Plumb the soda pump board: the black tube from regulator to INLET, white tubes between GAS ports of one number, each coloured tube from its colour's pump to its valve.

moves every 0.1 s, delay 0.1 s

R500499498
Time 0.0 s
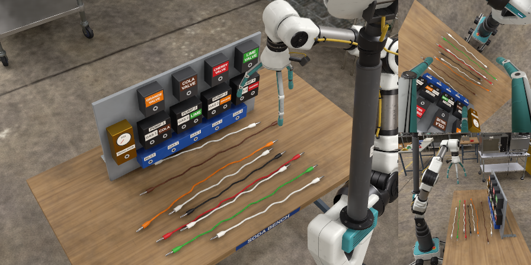C546 R550749520500600500425500434175t500404700i583548700m417548700e633714527

R501503496t500506500i495497500m505497500e501504507
R504510492t500512500i490494500m510494500e502509514
R505515489t500512500i490494500m510494500e503514520
R506517488t500511500i491495500m509495500e502517522
R505514490t500511500i490495500m510495500e501515519
Rt500511500i491495500m509495500e500510513
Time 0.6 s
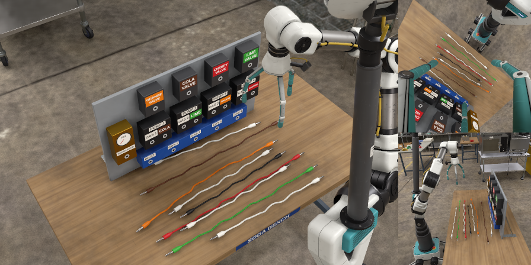C546 R552753518500600500425500434150t500419700i571541700m429541700e634717531

Rt500511500i491495500m509495500
Rt500511500i491494500m509494500
Rt500511500i491494500m509494500
Rt500511500i490494500m510494500
Rt500511500i490495500m510495500
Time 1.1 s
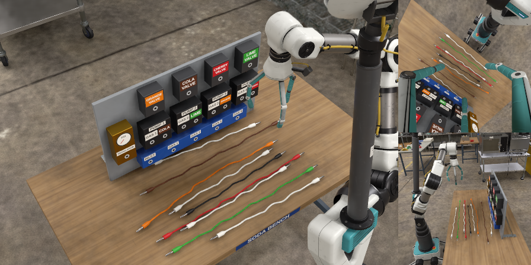C546 R552755516500600500425500434114t500438700i555532700m445532700e634719534

Rt500511500i490495500m510495500
Rt500512500i490494500m510494500
R500498497t500512500i490494500m510494500
R500498496t500512500i490494500m510494500
Rt500512500i489494500m511494500
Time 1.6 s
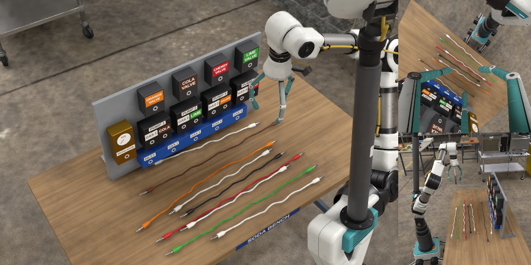C546 R552755516500600500425500434076t500457700i539523700m461523700e634719534

Rt500512500i489494500m511494500
Rt500506500i490494500m510494500
Rt500504500i495497500m505497500
Rt500505499i496498499m504498499
Rt500502500i499499500m501499500 B501501501
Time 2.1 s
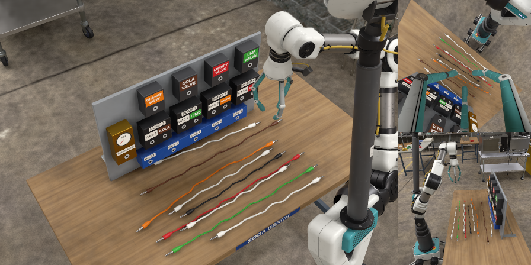C546 R552755516500600500425500434043t500472700i524514700m476514700e634719534

B505508505
B513521511
Rt500499500 B522534518
B527542522
B526542523
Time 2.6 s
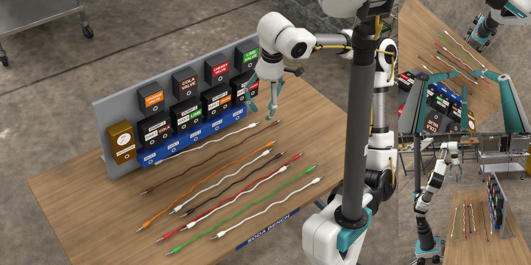C546 R543755514499600499427499431040t500474700i523513700m477513700e620718533

B521534519
B513519512
hold
hold
R509499507
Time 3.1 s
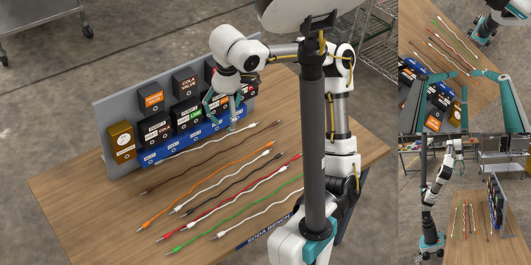C546 R516755503501600501431501427040t500474700i523513700m477513700e599719531

hold
hold
hold
hold
hold
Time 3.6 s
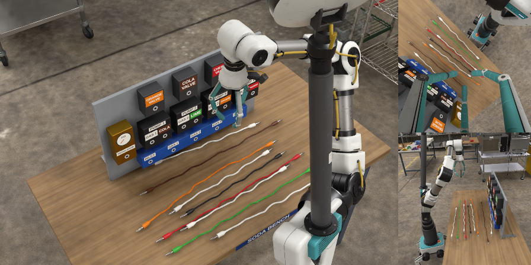C546 R520755507500600499431500427040t500474700i523513700m477513700e599719531

hold
hold
R501499499 B500500500
R501497498e497503505
R501492496e493505510
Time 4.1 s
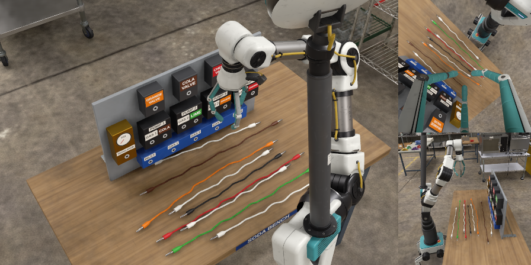C546 R520755506500600500431500427040t500474700i523513700m477513700e599719531

R501486496e490503513
R502480496e489499512
R502474497501500501500e490493510
R501470497e494485504
R500465497e497478498
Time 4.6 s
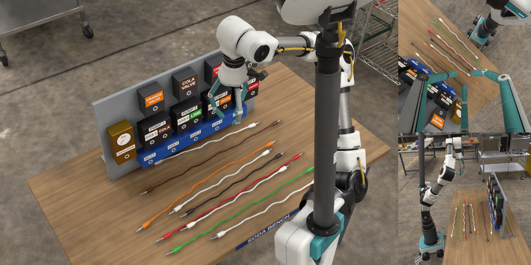C546 R520749505500600500431500427040t500474700i523513700m477513700e596718534

R500465498e500474495
R500466498e502472494
R500467499e503472494
R500470499e503472495
R500470499e503472495
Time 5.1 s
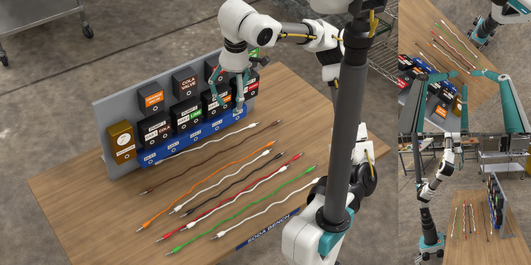C546 R520736505499600501431500427040t500474700i523513700m477513700e595708532

R499470499e503472495
R499471498e503473496
R500472498e502474497
R500473498500500500500e502474498
R500472499e502473497
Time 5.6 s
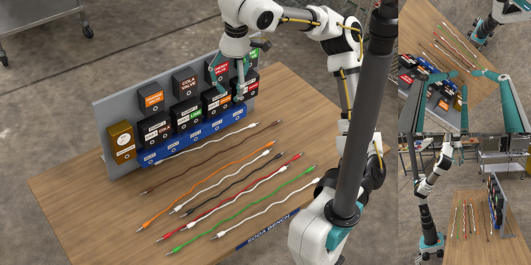C546 R520725505499600500431500427040t500474700i523513700m477513700e596696529

R499472499e502473498
R499471499e502473498
R499472499e502473498
R499471499e501474498
R499473499e501475499
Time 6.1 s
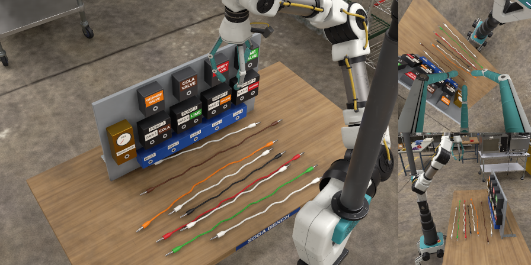C546 R520714505499600500431500427040t500474700i523513700m477513700e597685527

R499474498e501475500
R500472498500500499500e501474500
R500470498e501472500
R500470499e501472500
R499470499500500500500e501472500
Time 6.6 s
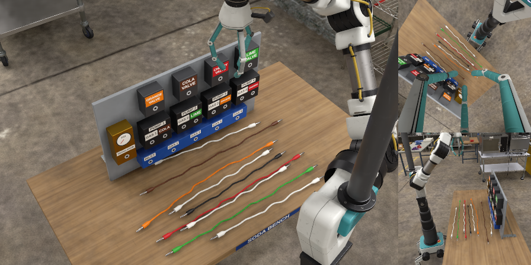C546 R520703505500600500431500427040t500474700i523513700m477513700e597675526

R499471499e502473501
R499471498e502473501
R500473498e502474502
R500476498e503475503
R500481498e503479504
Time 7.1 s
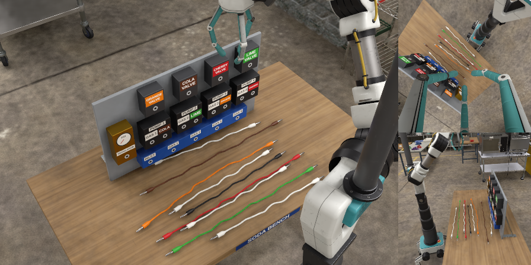C546 R519692506500600500431500427040t500474700i523513700m477513700e597663526

R500487498e502486504
Re502493503
hold
hold
hold
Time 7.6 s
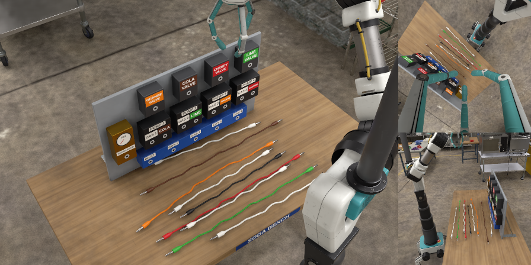C546 R519688506500600500431500427040t500474700i523513700m477513700e597657526

R499507497e505499501
R496517497e508499501
R493533497500498500500e507504507
R490547497500496500500e504512513
R487562496500492500500e499521521
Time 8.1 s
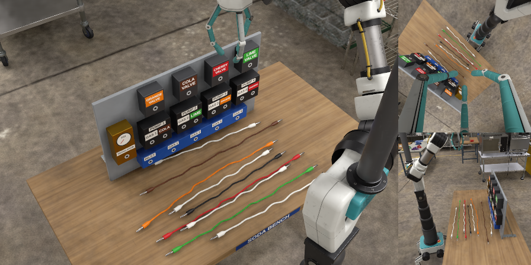C546 R518694505500600500432500427040t500474700i523513700m477513700e599657526

R485572496500489500500e495528524
R485579495500485500500e492532526
R484582495500482500500e489535526
R484583495500480500500e487537525
R484583495500479500500e484539523
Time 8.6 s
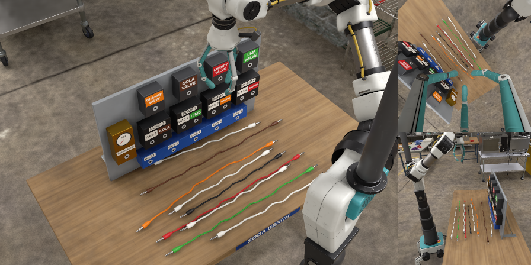C546 R512723505501600500446501416040t500474700i523513700m477513700e596667535

R484583495500478501500e482544523
R484583495500476501500e480549523
R484583495500475501500e479550520
R484583494500474501500e479549517
R484584494500474500500e478548513
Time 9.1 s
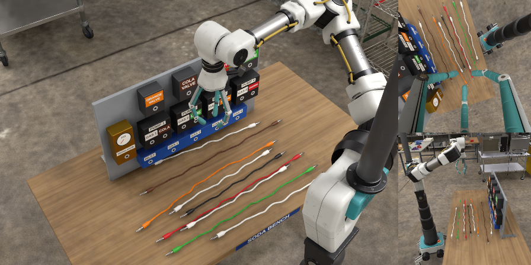C546 R505756504500600500474500403040t500474700i523513700m477513700e588683543

R484584494500474500500e478547510
R484584495500474500500e478549508
R484583495500474501500e478549505
R484583496500475501500e479549503
R484584496500475501500e479548500
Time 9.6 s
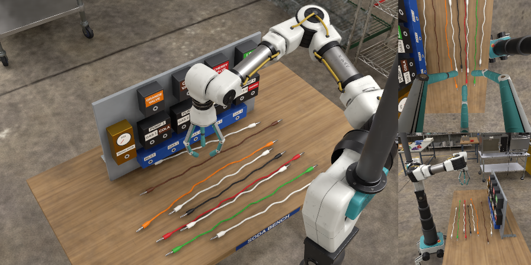C546 R499790503501600500509500400040t500474700i523513700m477513700e578702547

R484584495500476501500e480548498
R485584495500477501500e479551495
R485584496500478501500
R486583496500480501500e480551490
R487582496500482501500e483548489
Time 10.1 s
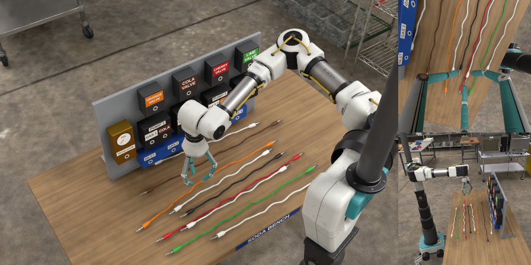C546 R492823502501600499540499408040t500474700i523513700m477513700e569721546

R488578496501484501500e484546487
R491570497501488501500e487543487
R493560497501491501500e490536488
R495546498e493528490
R497534498500497501500e496521493
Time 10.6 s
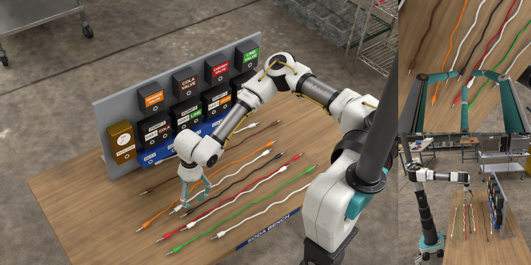C546 R488852501501600500557499418040t500474700i523513700m477513700e562738541

R499520499
R500510499
hold
hold
hold
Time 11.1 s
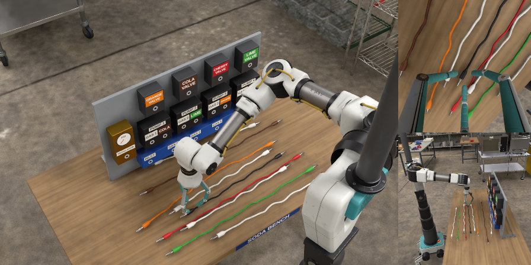C546 R488859501500600500558500419040t500474700i523513700m477513700e560744539

R500505496500499500500t500503500i497498500m503498500
R500510494t500506498i493496498m507496498
R500513494500498500500t500520494i475486491m525486491
R500513496t500504499i495497498m505497498
R500514498t500495503i507504503m493504503
R500515499
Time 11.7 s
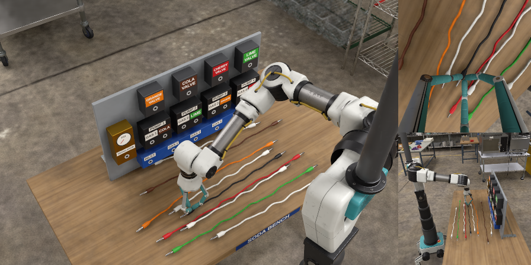C546 R488862500500600500559500420004t500488696i506503694m494503694e560746538

R500516499t500496501
R500514498
R500509498
R500504499
hold
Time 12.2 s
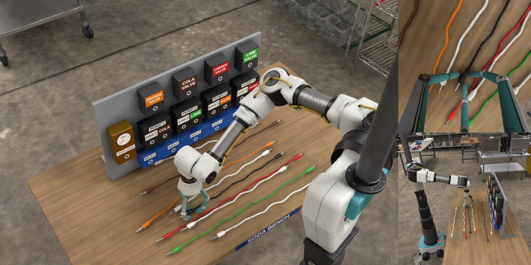C546 R487868500500600500560500420030t500478699i519511699m482511699e559750536

hold
R501500499
hold
R501499499
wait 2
Rt500502500i498499500m502499500
Rt500504500i496498500m504498500
Rt500504500m504498500
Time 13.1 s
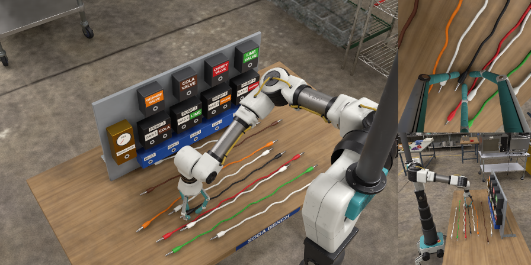C546 R488868500500600500560500420030t500479699i518510699m481510699e559750536

Rt500504500i496498500m504498500
Rt500504500i496498500m504498500
Rt500499500i496498500m504498500
Rt500499500i496498500m499500500
Rt500510497i491494496m510494496
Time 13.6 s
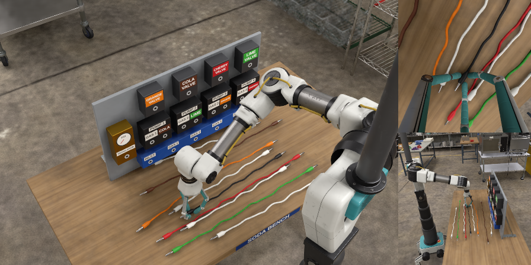C546 R488868500500600500560500420019t500483700i513508700m486508700e559750536

Rt500521493i482489491m520488491
Rt500527490i474483486m529483486
R499497499t500525490i477481487m520483489
R498490500t500526489i481481489m514483492
R496480502500501500500t500524490i481480489m513483492
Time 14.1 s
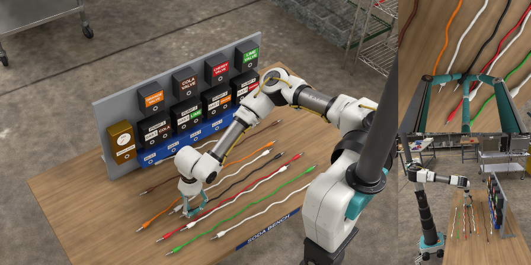C546 R488868500500600500560500420008t500485699i505507697m497506696e559750536

R489471509500504500500i482480489m512482492
R481467517500509501500e499481504
R475472522499519502500i483479489m512482492e500486503
R473479524498529504500i484479490e502493503
R475487523498536505500e502499502
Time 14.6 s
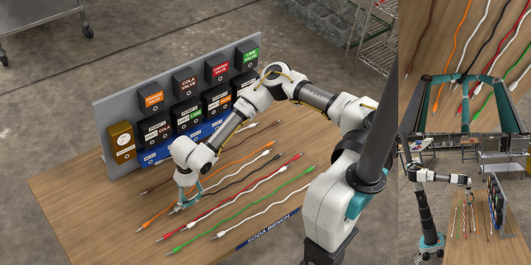C546 R483859505499600499553500415007t500484699i505506697m496505696e559745538

R476491522498539506500t500526490i485479490m511482493
R478493520499540506500
R479494519500541506500i486479490m510483493
R480495518500541506500
R481497518501541506500t500527489i487479490m509482493
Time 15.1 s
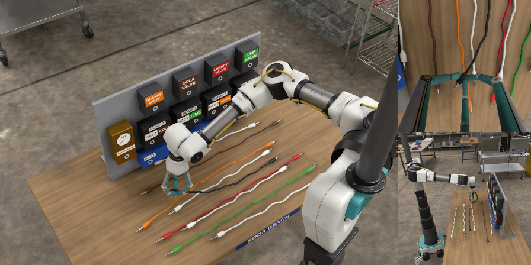C546 R473855514491600500504500400007t500483699i505505697m496504696e560745538

R481498518502541507500
R480499518502541506500i488479491m508482494e494508493
R480500519503540506500e490508490
R478501521503538505500t500528489i489479491m507483494e486508486
R478504523503534505500
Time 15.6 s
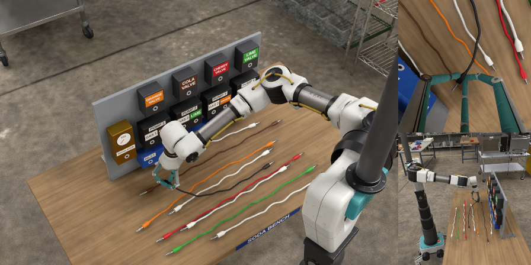C546 R465854523485599508451500413007t500482699i505504697m495503697e559749536

R479505524503528504500i490478492m506483494
R481506522502518503500
R484505519t500529489i490479492m505482494
R489504513501504501500
hold
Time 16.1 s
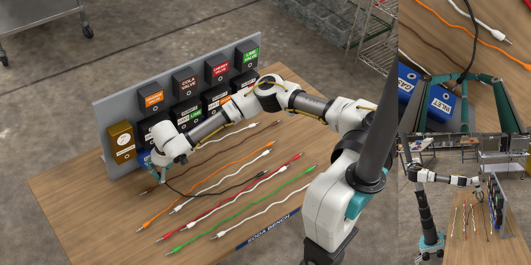C546 R457857533485598516424500435007t500482699i506503697m495503697e553752530

hold
R500499500501500500500
hold
hold
hold
R499495503499500498500
